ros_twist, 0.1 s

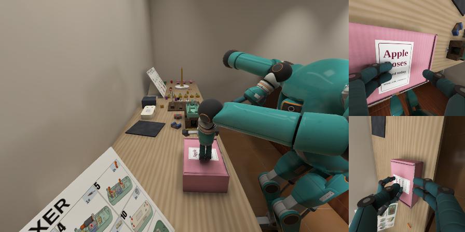R 420 108 199, 64 5 -77, -76 -11 -64, 26, tips 0 -22 145, 12 21 147, -12 21 147. L 554 188 104, 1 -49 -87, 1 -87 49, 58, tips 0 39 137, 12 -36 139, -12 -37 139. Base. Camera 620 730 479, 8 -91 -40, -100 -7 -3

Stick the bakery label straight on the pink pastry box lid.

right_twist: {linear: {x: 0.000, y: 0.000, z: 0.000}, angular: {x: 0.00, y: 0.00, z: 0.00}}
right_gripper: {position: 0.027}
right_thumb: {thumb_x: 0.000, thumb_y: 0.000, thumb_z: 0.000}
right_index: {index_x: 0.000, index_y: 0.000, index_z: 0.000}
right_middle: {middle_x: 0.000, middle_y: 0.000, middle_z: 0.000}
left_twist: {linear: {x: -0.061, y: 0.023, z: 0.005}, angular: {x: 0.00, y: 0.00, z: 0.00}}
left_gripper: {position: 0.062}
left_thumb: {thumb_x: 0.000, thumb_y: 0.000, thumb_z: 0.000}
left_index: {index_x: 0.000, index_y: -0.011, index_z: 0.003}
left_middle: {middle_x: 0.000, middle_y: 0.000, middle_z: 0.000}
cmd_vel: {linear: {x: 0.000, y: 0.000}, angular: {z: 0.00}}
